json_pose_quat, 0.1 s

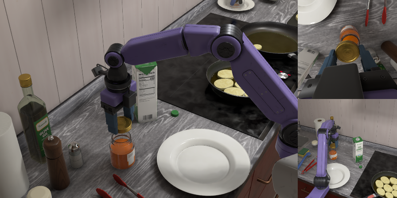R 560 175 1056, 0 0 -100, 3 100 0, 59. Camera 12 833 1783, 45 -66 -60, -83 -56 -1
{"arm": {"position": [0.560, 0.175, 1.056], "rotation": [0.001, -0.013, -1.000, 0.001], "gripper": 0.059}}

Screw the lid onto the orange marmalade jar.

{"arm": {"position": [0.554, 0.185, 1.055], "rotation": [0.001, 0.021, -1.000, 0.001], "gripper": 0.049}}
